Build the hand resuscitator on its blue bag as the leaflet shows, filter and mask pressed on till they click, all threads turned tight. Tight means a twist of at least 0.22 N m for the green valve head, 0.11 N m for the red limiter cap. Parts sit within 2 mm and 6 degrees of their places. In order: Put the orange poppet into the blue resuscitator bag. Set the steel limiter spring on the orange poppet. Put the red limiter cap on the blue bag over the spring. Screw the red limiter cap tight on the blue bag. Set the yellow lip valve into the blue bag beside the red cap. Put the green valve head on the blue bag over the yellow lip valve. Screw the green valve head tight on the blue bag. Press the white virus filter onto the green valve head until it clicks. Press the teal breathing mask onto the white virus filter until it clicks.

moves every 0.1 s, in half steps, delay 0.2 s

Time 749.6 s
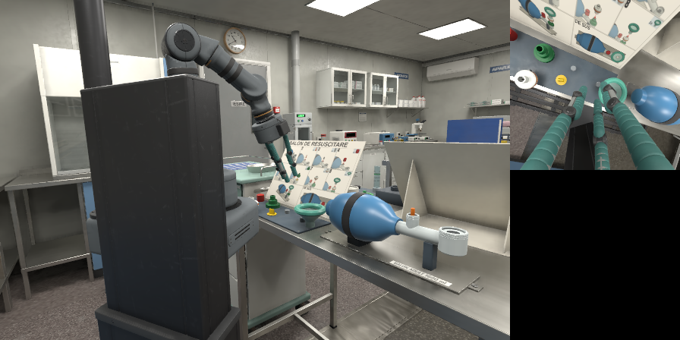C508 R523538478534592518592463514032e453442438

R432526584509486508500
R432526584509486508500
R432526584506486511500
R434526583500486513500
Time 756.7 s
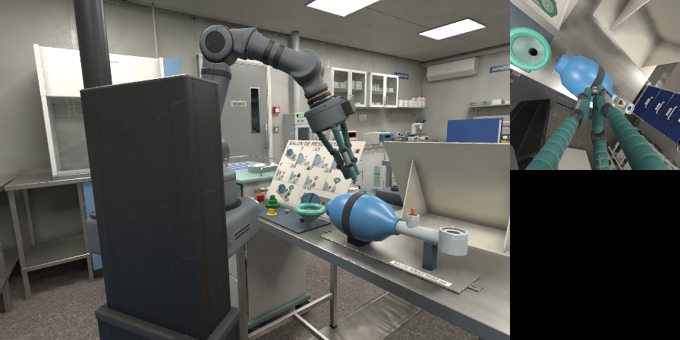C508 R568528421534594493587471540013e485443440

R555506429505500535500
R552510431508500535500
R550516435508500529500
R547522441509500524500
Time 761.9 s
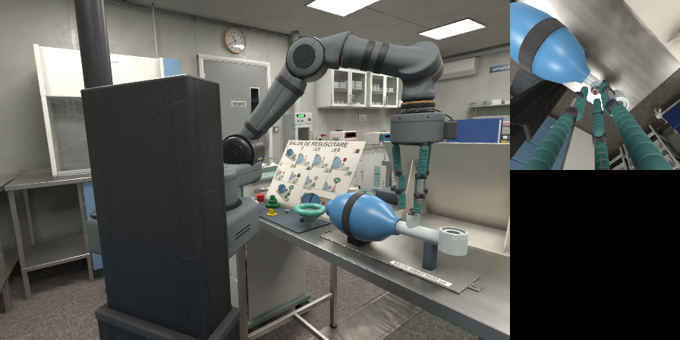C508 R586538398503600499592498540028e530456422

R463466569489488470500
R463478572491488466500
R463484572493486467500
R459490580496486473500
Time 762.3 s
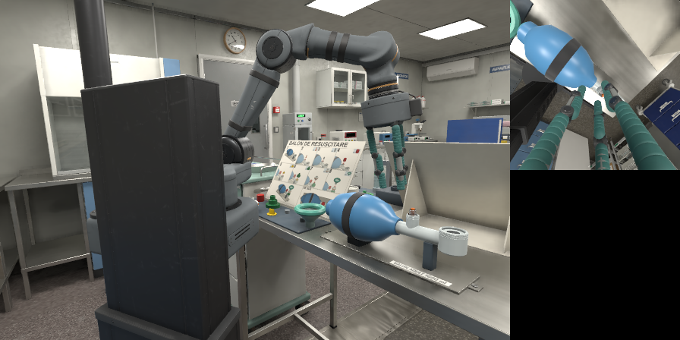C508 R579530413525597493586482548051e505448435

R453496588498484478500
R451502595501482486500
R448508594503482495500
R448514594504482502500
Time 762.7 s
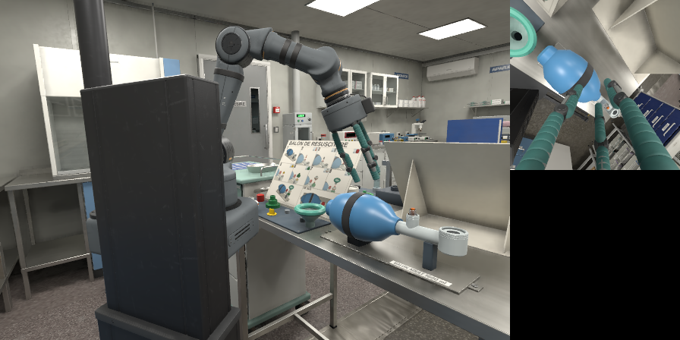C508 R570529429541591495576469557052e482443441

R449518596505482503500
R449520596505482503500
R446522596505482503500
R445526594505482503500
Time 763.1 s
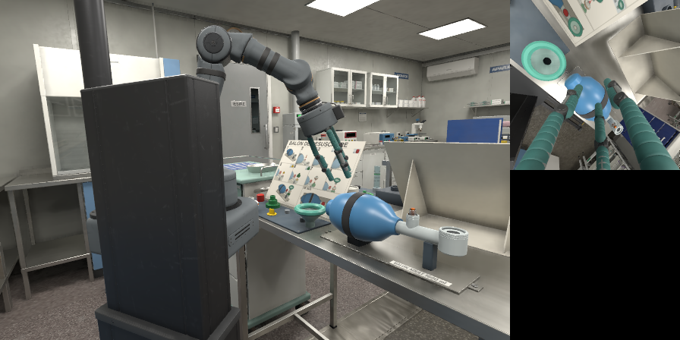C508 R558532452541591504567467567052e473443443

R447528593507482502500
R448528594508480504500
R447528593508480504500
R448530594507480502500
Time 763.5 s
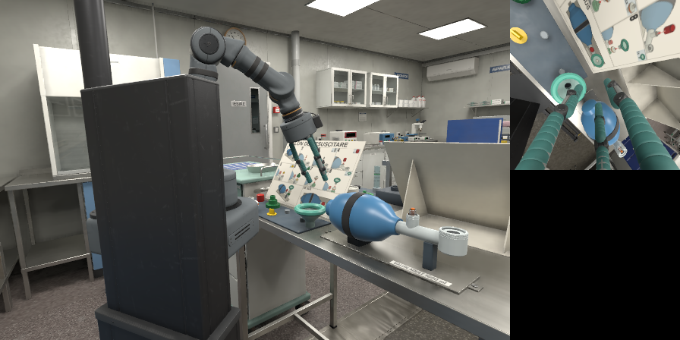C508 R548537470539591512559465573052e469443445

R448530594507482502500
R448528594505482503500
R447526593505482503500
R447526593508480504500
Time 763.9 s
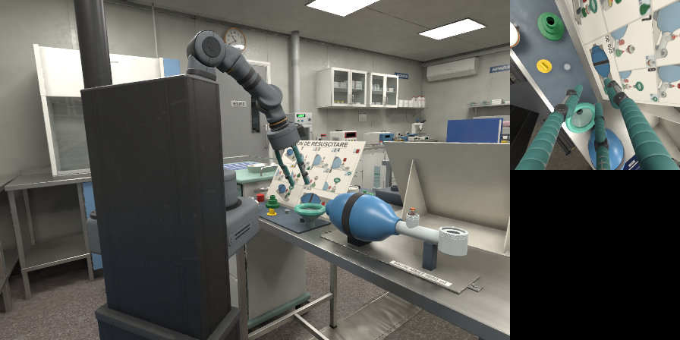C508 R536544490535591521549463579052e469444449

R445528594507480505500
R447526593499482508500
R450524590493482514500
R452522583485484520500
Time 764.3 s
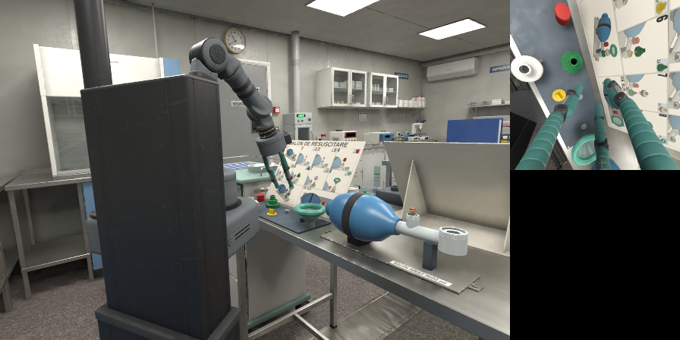C508 R523550512527592527538464585052e470448458

R454522574481486524500
R459522570475486523500e536548585
R459522570474486522500
R456526570477488516500
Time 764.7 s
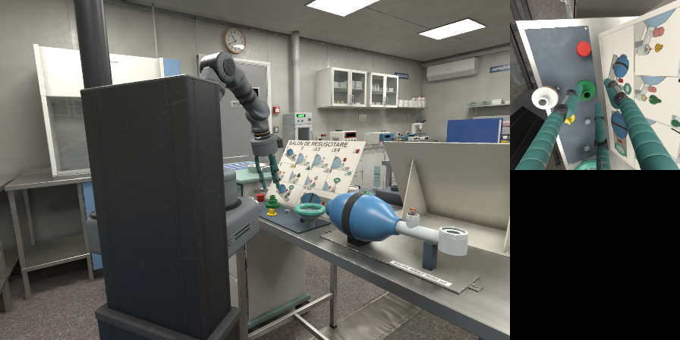C508 R514554527513598517534479592052e477455474

R461532563482490512500
R473536546489494506500
R486532527497498503500
R493518511
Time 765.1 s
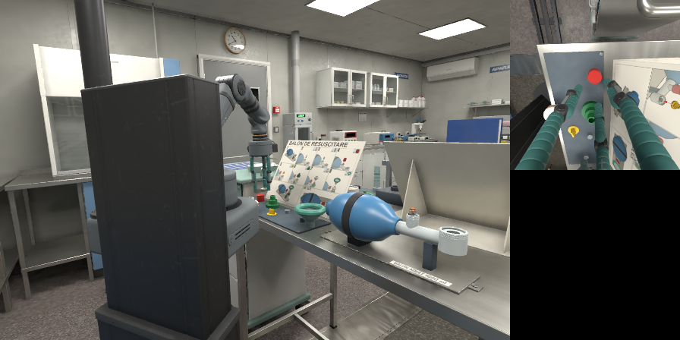C508 R506560541501600500527499596052e482467492

hold
R500500500
hold
R501502502
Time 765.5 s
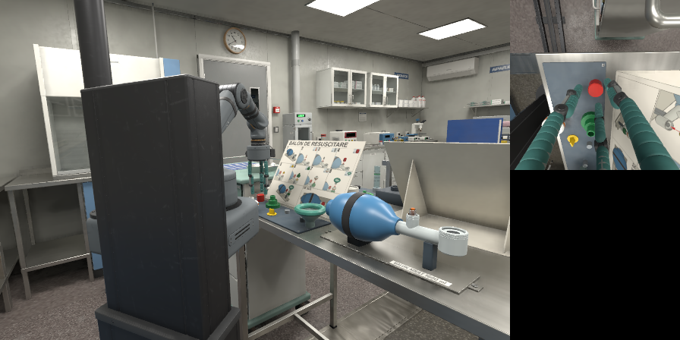C508 R505564543500600500527500596052e482469493

R503512500
R503524500
R500530500
R500528500
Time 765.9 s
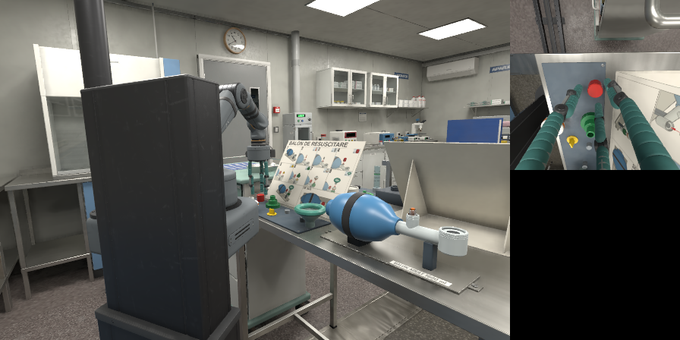C508 R505566543500600500527500596052e482470494

R499518498
R500512500
R500506500
hold
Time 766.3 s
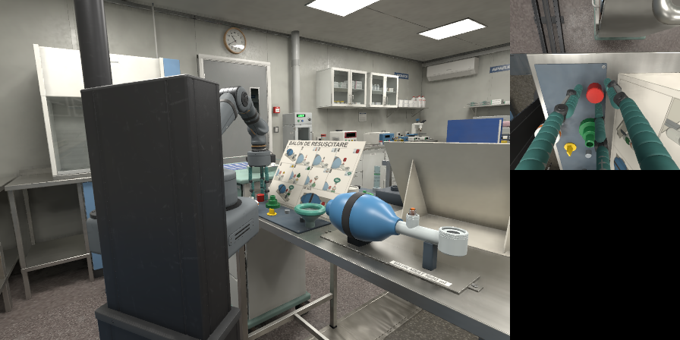C508 R505571543500600500527500596052e482472495

hold
R500500500500500500475
R500500500
hold
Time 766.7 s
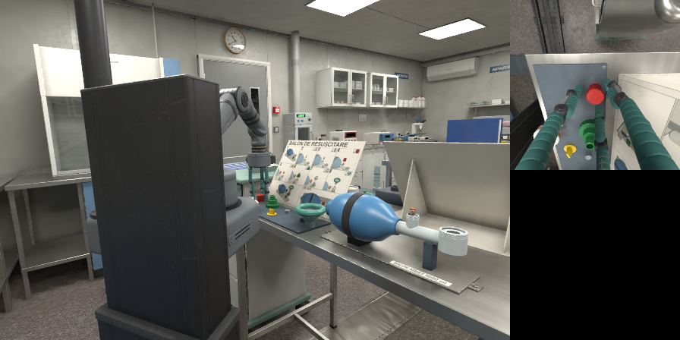C508 R505571543500600500527500596051e482472495

hold
hold
hold
hold
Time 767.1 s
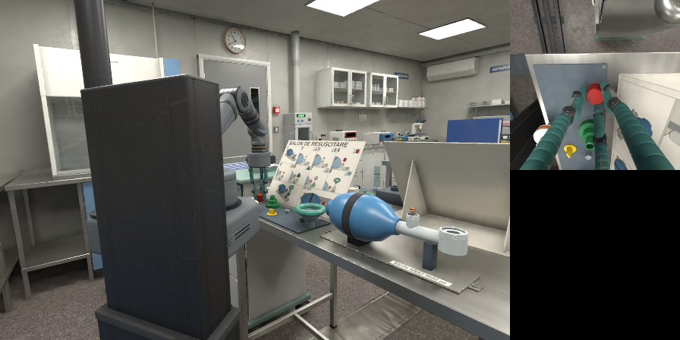C508 R505571543500600500527500596033e482472495

hold
R500498500500500500490
R500488500
R500476500
R500462500
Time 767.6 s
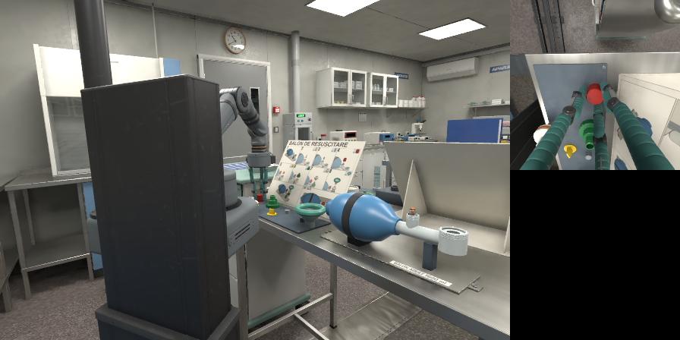C508 R505571543500600500527500596033e482472495

R500456500
R500464500
R500476500
R500488500
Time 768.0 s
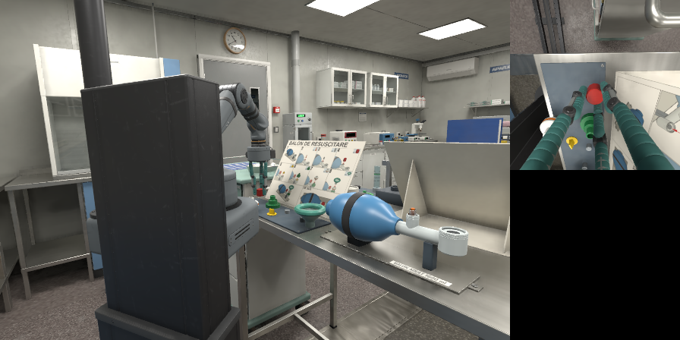C508 R505562543500600500527499596033e482468493

hold
hold
R507486489502498499500
R514470476503494497500
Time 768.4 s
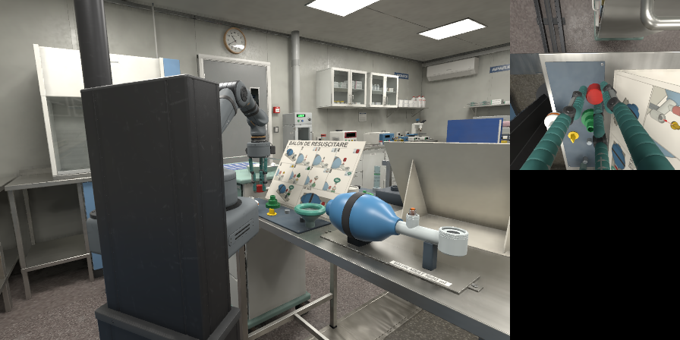C508 R505560543500600500527500596033e482468492

R524464460511488494500
R532470445515482490500
R536476440519478485500
R536480442518476480500
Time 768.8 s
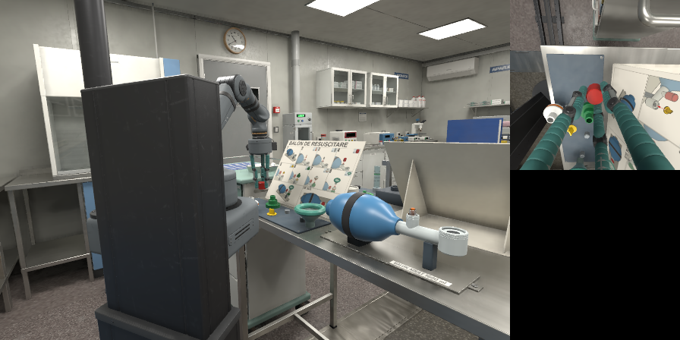C508 R510554535504600508518491598033e480459482

R534482446517478476500
R534484446515478475500
R536484442511478473500
R539484437506478472500
